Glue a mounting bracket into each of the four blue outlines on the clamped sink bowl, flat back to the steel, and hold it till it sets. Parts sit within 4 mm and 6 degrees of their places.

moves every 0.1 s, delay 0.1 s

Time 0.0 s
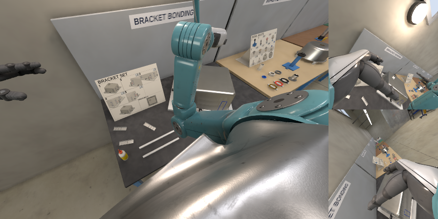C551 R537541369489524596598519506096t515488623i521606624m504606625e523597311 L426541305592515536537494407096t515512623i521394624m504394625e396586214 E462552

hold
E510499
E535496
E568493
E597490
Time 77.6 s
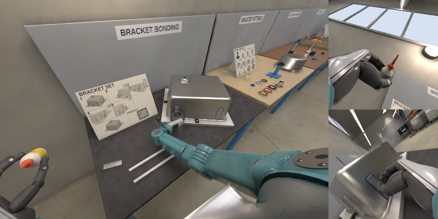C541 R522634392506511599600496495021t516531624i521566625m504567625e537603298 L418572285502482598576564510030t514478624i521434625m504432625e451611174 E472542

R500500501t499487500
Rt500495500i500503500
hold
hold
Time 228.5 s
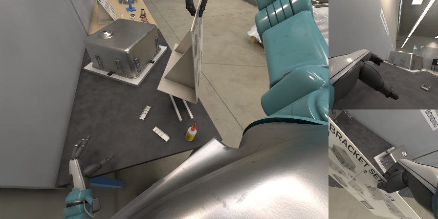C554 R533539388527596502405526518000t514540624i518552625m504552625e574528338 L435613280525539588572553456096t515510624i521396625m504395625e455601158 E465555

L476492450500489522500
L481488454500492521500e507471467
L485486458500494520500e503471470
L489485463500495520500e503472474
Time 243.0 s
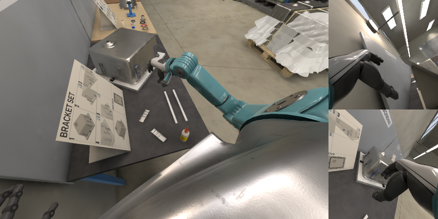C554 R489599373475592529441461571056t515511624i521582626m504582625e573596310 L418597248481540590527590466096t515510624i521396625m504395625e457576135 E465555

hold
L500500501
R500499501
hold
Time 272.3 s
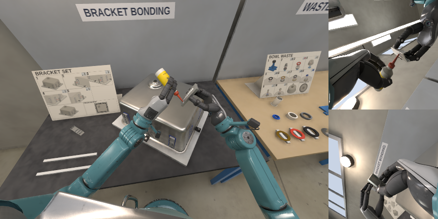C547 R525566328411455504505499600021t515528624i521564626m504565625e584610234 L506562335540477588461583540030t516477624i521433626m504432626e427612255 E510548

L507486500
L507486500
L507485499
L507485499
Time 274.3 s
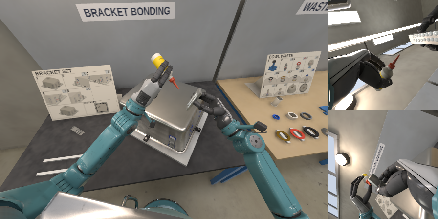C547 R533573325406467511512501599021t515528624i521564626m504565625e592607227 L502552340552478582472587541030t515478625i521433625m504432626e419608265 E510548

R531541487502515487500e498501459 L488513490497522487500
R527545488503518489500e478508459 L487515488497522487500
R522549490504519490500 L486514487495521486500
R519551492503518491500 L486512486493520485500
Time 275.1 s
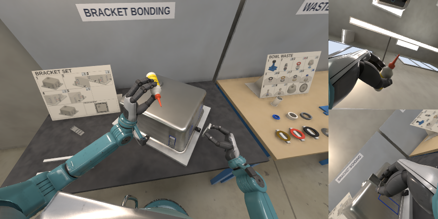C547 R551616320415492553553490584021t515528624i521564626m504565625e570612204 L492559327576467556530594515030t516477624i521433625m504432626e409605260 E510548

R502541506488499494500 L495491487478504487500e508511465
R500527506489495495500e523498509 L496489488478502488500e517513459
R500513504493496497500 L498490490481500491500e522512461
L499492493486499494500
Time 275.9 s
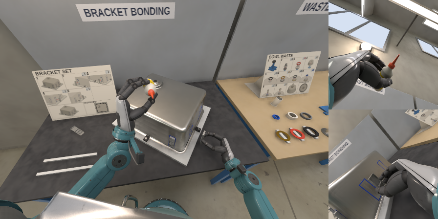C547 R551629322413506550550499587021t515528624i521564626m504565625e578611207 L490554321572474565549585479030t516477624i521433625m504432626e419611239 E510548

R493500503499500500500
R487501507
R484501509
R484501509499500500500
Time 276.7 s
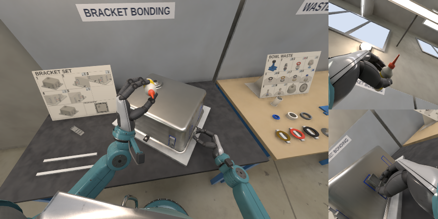C547 R541630327413507549549501587021t515528624i521564626m504565625e574613213 L490554321572474565549585480030t516477624i521433625m504432626e419611240 E510548

R497500502
R499500501
hold
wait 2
R498500501501500501500
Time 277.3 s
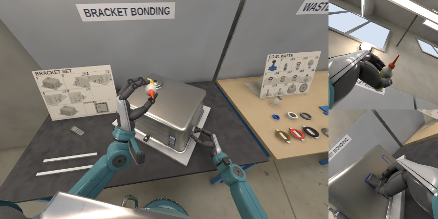C547 R540630328413507549550501587021t515528624i521564626m504565625e574613213 L490554321572474565549585480030t516477624i521433625m504432626e419611240 E510548

R496501502
R496501503
R497500502
R497500501
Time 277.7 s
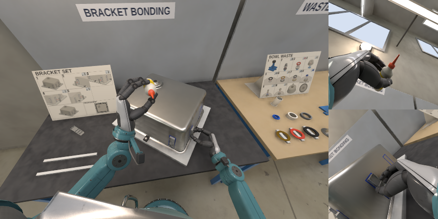C547 R539630329413506549550500587021t515528624i521564626m504565625e571613214 L490554321572474565549585480030t516477624i521433625m504432626e419611240 E510548

R497500501
R498500501500500499500
R497499502499500498500
R497499502499499498500
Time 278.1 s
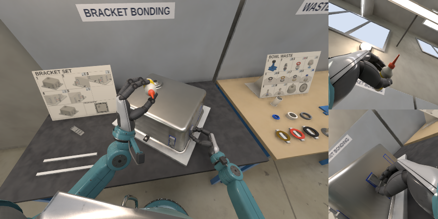C547 R538630329413506550550500587021t515528624i521564625m504565625e572613214 L490554321572474565549585480030t516477624i521433625m504432626e419611240 E510548

R497499502499499498500
hold
R496500501
hold
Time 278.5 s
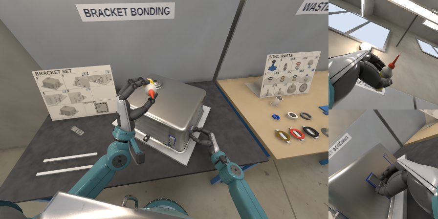C547 R538630329414509549550500587021t514528624i521564625m504564625e574613215 L490554321572474565549585480030t516477624i521433625m504432626e418611240 E510548

hold
hold
hold
hold
R497500501
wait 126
Rt501513497i500492497
hold
hold
hold
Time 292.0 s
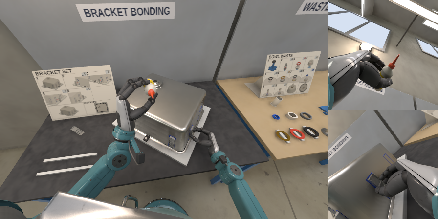C547 R538630329413509549550500587021t515528624i521564625m504564625e574613215 L490554321572474565549585480030t516477624i521433625m504432626e419611240 E510548

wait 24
R499499500
R501499499
R502499498
hold
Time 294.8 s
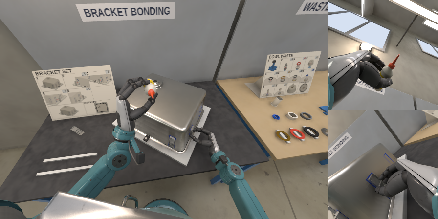C547 R538630329413509549549500587021t514528624i521564625m504565625e575613214 L490554321572474565549585480030t516477624i521433625m504432626e419611239 E510548

R501499499
hold
hold
R500500500
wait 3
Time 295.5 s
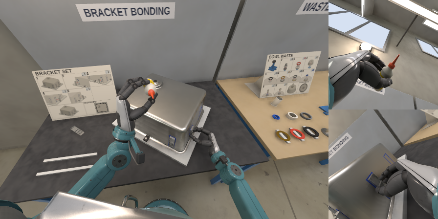C547 R538630329413509549549500587024t514527625i521565625m504566626e575613214 L490554321572474565549585480030t516477624i521433625m504432626e419611240 E510548

R500500500
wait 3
Rt501509498i499494499m501497499
Rt500503500i500498500m500499500
Rt500499500i500501500m500501500
Rt500499500i500501500m500501500
Rt500498500i500502500m500502500
Rt500498500i500503500m500503500
Rt500494500i500507500m500507500
Ri500509500
Rt501496500i500508500
Ri500506500
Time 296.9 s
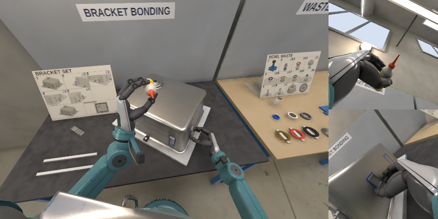C547 R538630329413509549549500587037t514521625i521573625m504573626e574613214 L490554321572474565549585480030t516477624i521433625m504432626e419611240 E510548

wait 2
Ri501501500
Ri501500500
Ri500499500
R501500499t500496500i500503500m500504500
R506499496
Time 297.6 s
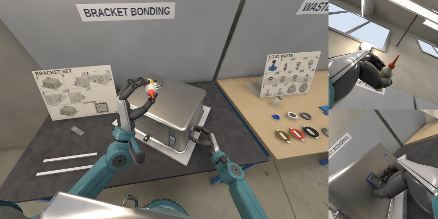C547 R538630329413509549549500587042t515519625i521578625m504574626e575613214 L490554321572474565549585480030t516477624i521433625m504432626e419611240 E510548

R513498492i500501500
R521497488i500498500
R525497486500499497500
R526495488502497487500
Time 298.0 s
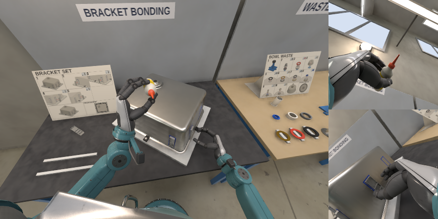C547 R545629325413510549549500587046t515516625i521578625m504577626e577612211 L490554321572474565549585480030t516477624i521433625m504432626e419611240 E510548

R524494490503494477500
R523494492504493473500
R521493492504492473500e553472502
R517492491504492473500e551468504
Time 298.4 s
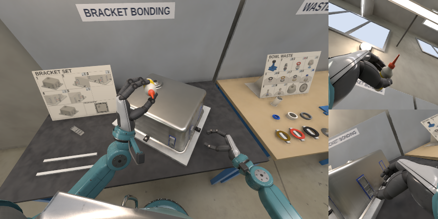C547 R556628320418540542536479591046t515516625i521578625m504577626e600602209 L490554321572474565549585480030t516477624i521433625m504432626e419611240 E510548

R515492492504493474500e538472502
R512492493504494477500e519484498
R509492494504495478500
R508492494503497475500
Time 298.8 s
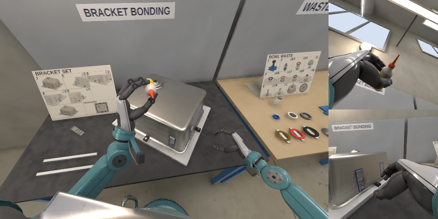C547 R562625316434565538517464592046t515516625i521578625m504577626e610594207 L490554321572474565549585480030t516477624i521433625m504432626e419611240 E510548

R508492494503500473500
R509492495502504472500
R508492496500507471500
R509493498498511472500
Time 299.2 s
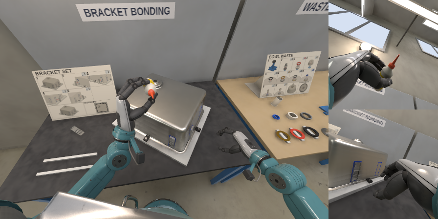C547 R567623314467585542504457590046t515516625i521578625m504577626e598602202 L490554321572474565549585480030t516477624i521433625m504432626e419611240 E510548

R509494500497513475500
R508496502496512480500
R505497502497510485500
R503498501498505492500
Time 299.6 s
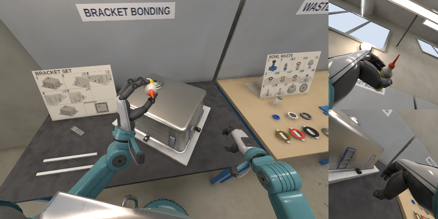C547 R571621314498592540507460591046t515516625i521578625m504577626e586608204 L490554321572474565549585480030t516477624i521433625m504432626e419611240 E510548

hold
hold
R499501500500500500500
hold
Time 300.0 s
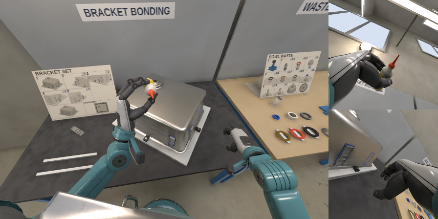C547 R572621314504592539508461592046t515516625i521578625m504577626e583610206 L490554321572474565549585480030t516477624i521433625m504432626e419611240 E510548

hold
B499501500
B494504499
B486511498
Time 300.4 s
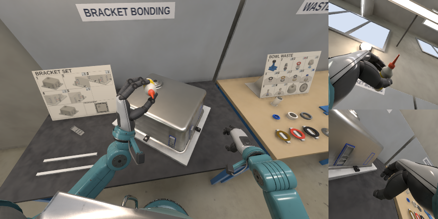C547 R572621314503592539508461592046t515516625i521578625m504577626e582609205 L490554321572474565549585479030t516477624i521433625m504432626e418611239 E510548

B477519496
B469526494
R499499499 B462532493
B456536493
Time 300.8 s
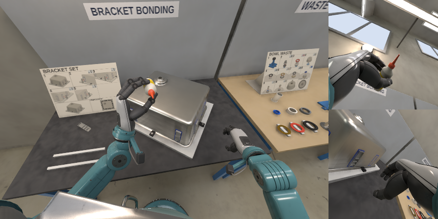C547 R572621314503592539508461592046t515516625i521578625m504577626e582609206 L490554321572474565549585480030t516477624i521433625m504432626e418611239 E510548

B453539492
B452540492
B452540492
B454538492
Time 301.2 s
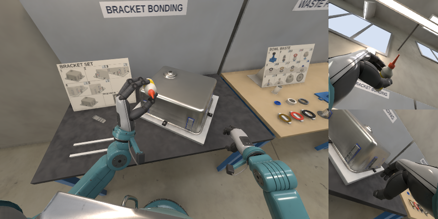C547 R572621314504592539508461592046t515516625i521578625m504577626e583609206 L490554321572474565549585480030t516477624i521433625m504432626e419611240 E510548

B458534493
B464529494
B471524495
B480517496
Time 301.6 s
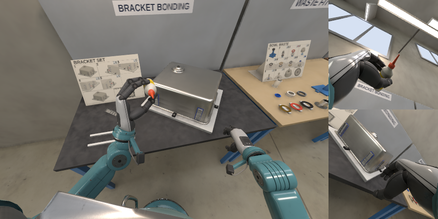C547 R572621314504592539508461592046t515516625i521578625m504577626e583610206 L490554321572474565549585480030t516477624i521433625m504432626e419611240 E510548

B489510498
B497505502
B504508510
L500500501 B510518521
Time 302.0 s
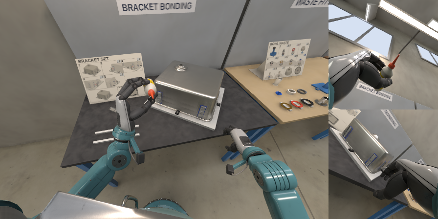C547 R572621314503592539508461592046t515516625i521578625m504577626e582610206 L490554321572474565549585480030t516477624i521433625m504432626e418611240 E510548

B515530534
B519541545
B522549553
B523554559
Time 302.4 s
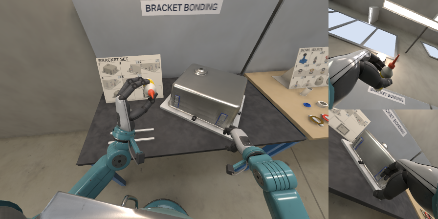C547 R572621314503592539508461592046t515516625i521578625m504577626e585609202 L490554321572474565549585480030t516477624i521433625m504432626e421611239 E510548

B524557562
B525557563
B524555561
B523550556
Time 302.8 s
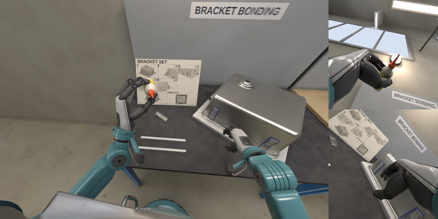C547 R572621314504592539508461592046t515516625i521578625m504577626e583609206 L490554321572474565549585479030t516477624i521433625m504432626e419611239 E510548

B520544549
B516535540
B512525529
B507514517
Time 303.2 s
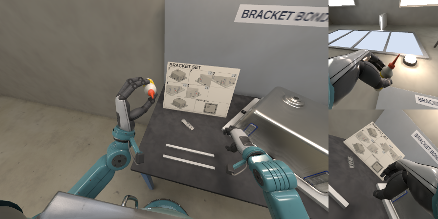C547 R572621314504592539508461592046t515516625i521578625m504577626e584610204 L490554321572474565549585479030t515477624i521433625m504432626e421611239 E510548

hold
hold
R495503511496504502500 B500500500
R487507524491508503500
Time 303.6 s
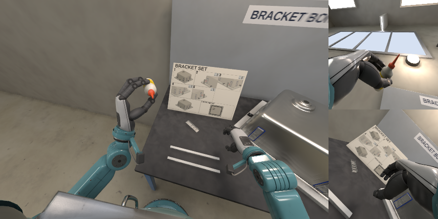C547 R571622316503593537511463592046t515516625i521578625m504577626e580611210 L490554321572474565549585480030t516477624i521433625m504432626e418611240 E510548

R477509535487514504500e475510561
R473511539484519505500e481502572
R471511539484521504500e483493574
R470511538486522504500e482486570
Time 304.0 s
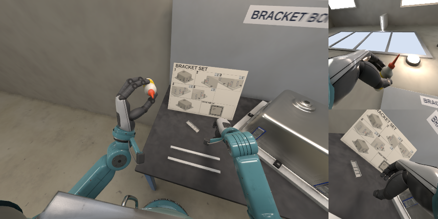C547 R560627331503599515536485592046t515516625i521578625m504577626e571612238 L490554321571474565549585480030t516477624i521433625m504432626e419611240 E510548

R470511536487523503500e481480565
R471512533488523503500e479474561
R473512531490523502500e477470555
R475514529491522502500e475467549
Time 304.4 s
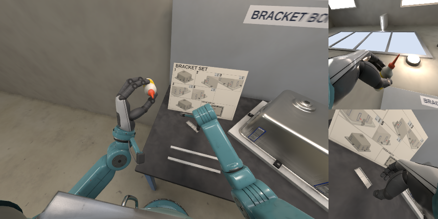C547 R548632345501600496566502575046t515516625i521578625m504577626e562601264 L490554321571474565549585480030t516477624i521433625m504432626e419611239 E510548

R479518526495520502500e476467539
R486521521499517501500e482472528
R499519510505507499500e502492508
R510515500509498499500e521512490
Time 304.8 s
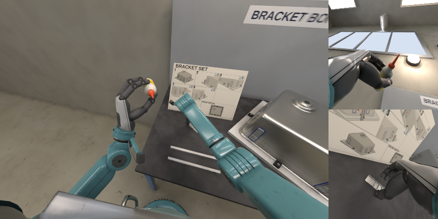C547 R542639354499600494581504558046t515516625i521578625m504577626e556591276 L490554321572474565549585479030t516477624i521433625m504432626e419611239 E510548

R510509496507496500500e520513487
R504504497503498500500e509505494
hold
hold
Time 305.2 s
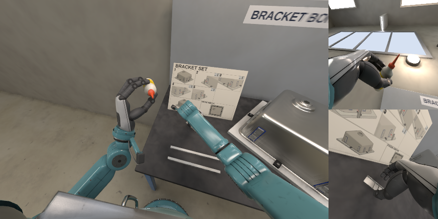C547 R545642353500600500579500561046t515516625i521578625m504577626e561594273 L490554321572474565549585480030t516477624i521433625m504432626e419611240 E510548

hold
hold
R499501500t500504500i500496500m500496500
R499503501t500508499m500497499
R499505501t500502500i500499500m500498500e502497503
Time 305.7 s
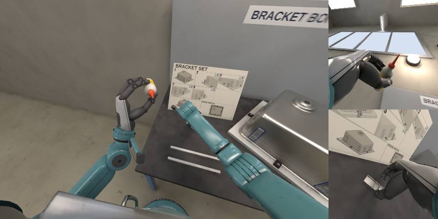C547 R544642353500600500579500561042t515518625i521575625m504575626e561594273 L490554321572474565549585480030t516477624i521433625m504432626e419611240 E510548

R500505501t500504500i500498500m500498500e503496504
R500505501500501500500t500499500i500499500m500499500e502497504
R499505501e501497504
R500505501e502497503
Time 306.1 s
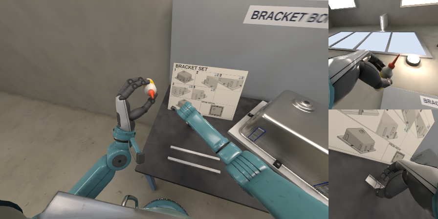C547 R544644353500600500579500561037t515522624i521573625m504573625e562593275 L490554321572474565549585480030t516477624i521433625m504432626e419611240 E510548

R500505500e502497503
R500505500
R500505500
R500505500
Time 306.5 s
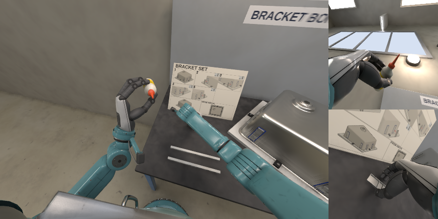C547 R544647354500600500580500560038t515520624i521573625m504573625e562592275 L490554321572474565549585480030t516477624i521433625m504432626e419611240 E510548

R500504500
R500503500
R500502500
R500503500
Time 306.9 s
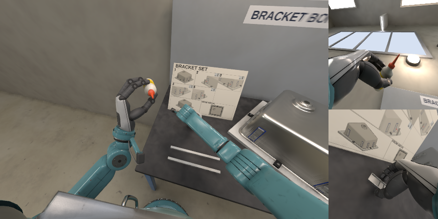C547 R544648354500600500580500561038t515520624i521573625m504573625e562592275 L490554321572474565549585480030t516477624i521433625m504432626e419611240 E510548

R500504500
R500500500
hold
hold
hold
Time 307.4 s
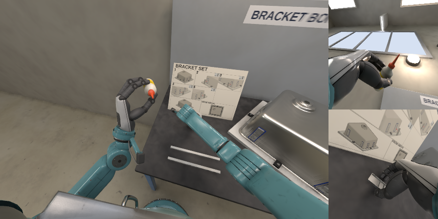C547 R544648354500600500580500560038t515520624i521573625m504573625e562592275 L490554321572474565549585480030t516477624i521433625m504432626e419611240 E510548

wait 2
Rt500504500i500496500m500496500
hold
Rt500504500i500496500m500495500
Rt500504500i500496500m500495500
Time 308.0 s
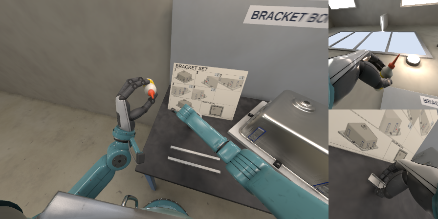C547 R544648354500600500580500561031t515524624i521570625m504569625e562592275 L490554321572474565549585480030t516477624i521433625m504432626e419611240 E510548

Rt500504500i500496500m500495500
Rt500504500i500496500m500495500
Rt500504500i500496500m500495500
R500500500t500499500i500496500m500501500
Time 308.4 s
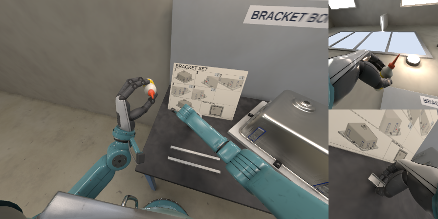C547 R544648354500600500580500561023t515526625i521565625m504564626e562592275 L490554321572474565549585480030t516477624i521433625m504432626e419611240 E510548

Rt500502500i500499500m500499500
Rt500508498i500497499m500497499
Rt501513497i499495498m500495498
Rt501515496i499493498m500495498
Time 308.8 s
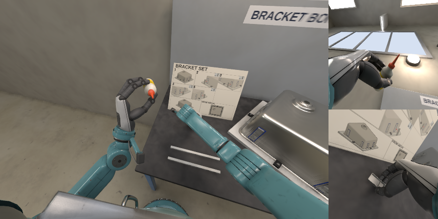C547 R544648354500600500580500561022t515527624i521564625m504564626e562592275 L490554321572474565549585480030t516477624i521433625m504432626e419611240 E510548

hold
Ri500492498m500495498
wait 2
R500496500
R500491500
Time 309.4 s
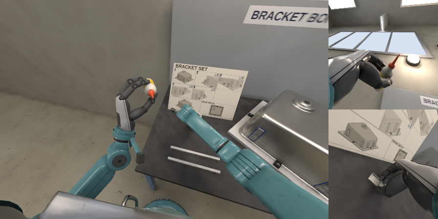C547 R544648354500600500580500561021t515528624i521564625m504564625e562592275 L490554321572474565549585480030t516477624i521433625m504432626e419611240 E510548

R500484500
R500478500501500502500
R501476499506496509500
R502477496512491516500
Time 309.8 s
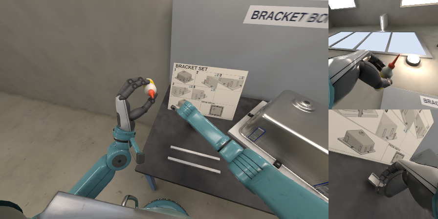C547 R544640354497600502579501561021t515528624i521564625m504564625e567593274 L490554321572474565549585480030t516477624i521433625m504432626e419611240 E510548

R503477494514489520500
R502477494514489521500
R500476494514489521500e535509472
R499476493513489522500
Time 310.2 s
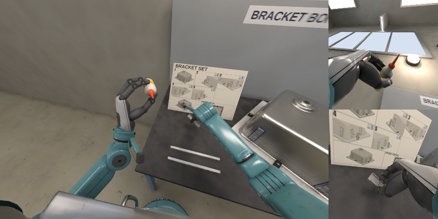C547 R543630352467592519567508574021t515528624i521564625m504564625e583599261 L490554321572474565549585480030t516477624i521433625m504432626e419611240 E510548

R499475491512488522500
R497475490512488523500 L500500500501499501500
R495474490511489523500 L501502503504497504500
R494473489510489524500 L503505507507494507500
